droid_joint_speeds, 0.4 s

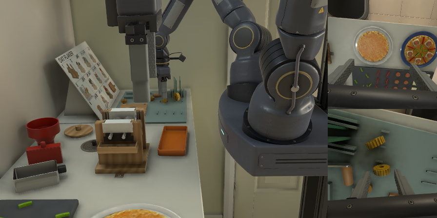R joints 34 30 0 110 -31 33 -24, 368 -415 887, 0 0 -100, -27 96 0, 46. L joints -4 0 -30 90 -18 82 -25, 338 450 1180, 0 0 -100, 0 100 0, 110. Torso joints 578. Base. Camera 288 909 1304, 5 -94 -34, -100 -4 -4

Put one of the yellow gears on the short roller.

[0.01, 0.07, -0.01, -0.01, -0.05, -0.07, 0.04, 0.58, 0.00, 0.00, 0.00, 0.00, 0.00, 0.00, 0.00, 0.00, 0.000, 0.000, 0.000, 0.000]
